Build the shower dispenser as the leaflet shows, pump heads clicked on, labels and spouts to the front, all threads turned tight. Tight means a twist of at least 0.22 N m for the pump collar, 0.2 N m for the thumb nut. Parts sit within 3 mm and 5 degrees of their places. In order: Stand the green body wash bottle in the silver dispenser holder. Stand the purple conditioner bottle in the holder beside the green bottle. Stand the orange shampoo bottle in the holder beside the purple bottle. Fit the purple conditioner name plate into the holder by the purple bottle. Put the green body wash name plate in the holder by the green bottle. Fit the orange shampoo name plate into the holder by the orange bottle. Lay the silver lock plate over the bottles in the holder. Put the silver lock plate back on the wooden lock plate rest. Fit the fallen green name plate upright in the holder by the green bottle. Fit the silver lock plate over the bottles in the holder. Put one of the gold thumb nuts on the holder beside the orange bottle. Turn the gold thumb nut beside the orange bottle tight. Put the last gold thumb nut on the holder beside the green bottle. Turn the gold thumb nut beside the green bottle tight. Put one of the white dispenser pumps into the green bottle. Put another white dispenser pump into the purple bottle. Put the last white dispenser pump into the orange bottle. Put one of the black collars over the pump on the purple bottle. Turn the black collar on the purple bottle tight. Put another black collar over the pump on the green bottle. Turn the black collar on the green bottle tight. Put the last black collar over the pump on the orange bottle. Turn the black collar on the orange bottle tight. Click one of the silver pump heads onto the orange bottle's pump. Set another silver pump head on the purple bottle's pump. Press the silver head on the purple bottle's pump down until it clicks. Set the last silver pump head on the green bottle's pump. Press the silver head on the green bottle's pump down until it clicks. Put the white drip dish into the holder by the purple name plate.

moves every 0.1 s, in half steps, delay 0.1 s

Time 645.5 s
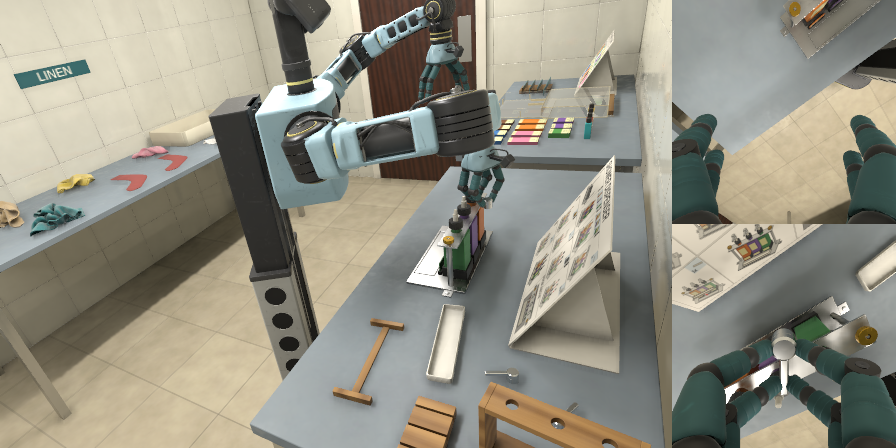C527 R568617487500600500415500448014t518485629i519515630m481509628r481492628e540549416 L568571572500600500407500464112t519566631i519433631m481434631r481566631e510540616

R480476651500434500500
R481496637502440500500
R483508613502450500500
R487508571502468498500
R492506536
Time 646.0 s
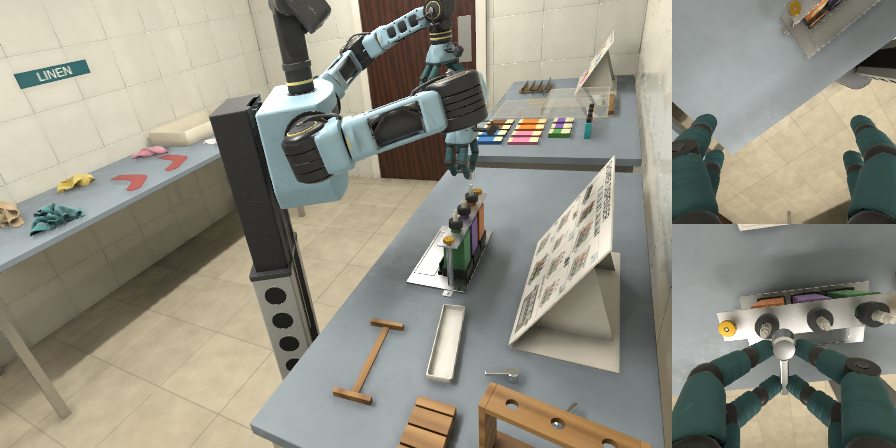C527 R565612515499600499444499417014t518485629i519515630m481509628r481492628e544548442 L568571573500600500407500464112t519566631i519433631m481434631r481566631e510540616

hold
hold
R498500498
hold
R506504494502500502500
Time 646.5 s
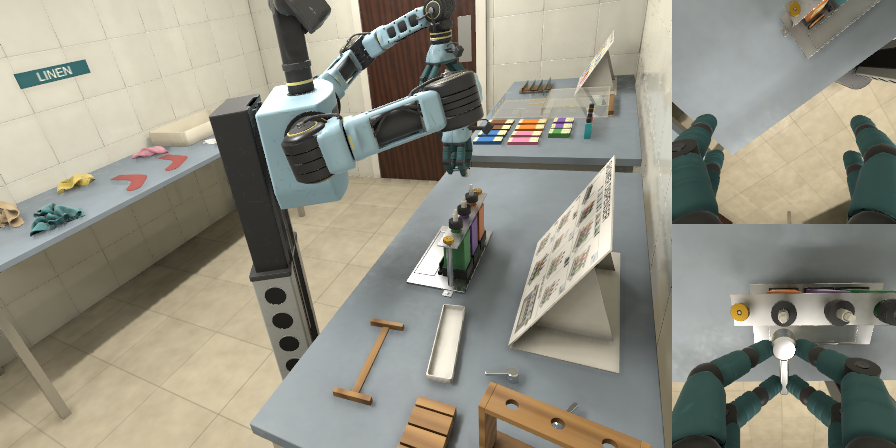C527 R564613520500600500450500413014t518485629i519515630m481509628r481492628e544549446 L568571572500600500407500464112t519566631i519433631m481434631r481566631e510540615

R519512489501502508500t500529483i500457465
R523518485501502510500
R517522487
R506520492
R500516496
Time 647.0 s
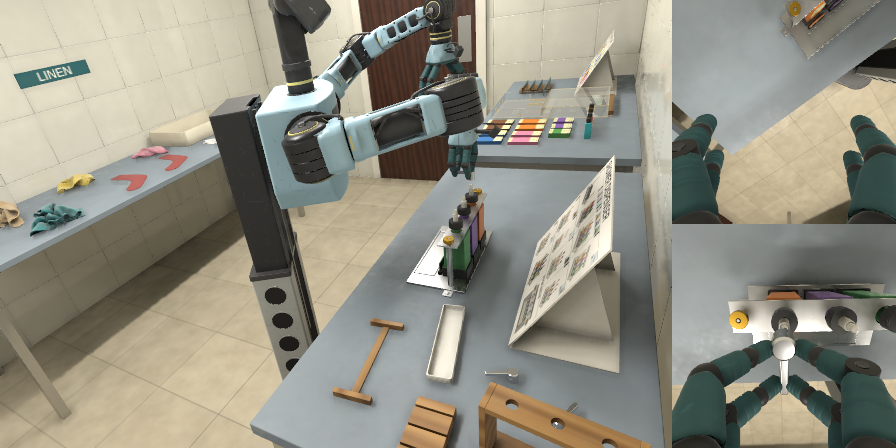C527 R567615519496600500449498414014t518485629i519515630m481509628r481492628e545552446 L568571573500600500407500464112t519566631i519433631m481434631r481566631e510540616

R496512498
R496510498
R498510498
R498508498
R498506498
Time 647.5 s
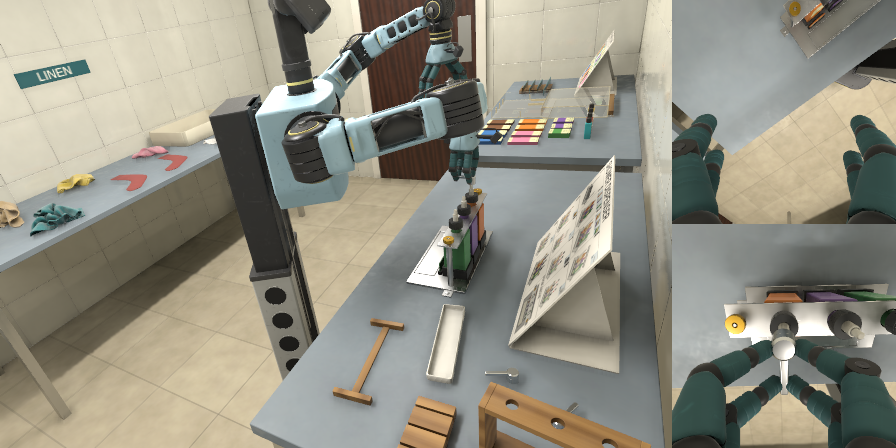C527 R567618518495600500449498414014t518485629i519515630m481509628r481492628e545553446 L568571573500600500407500464112t519566631i519433631m481434631r481566631e510540616

hold
hold
R498508498
R498514498
R498520498
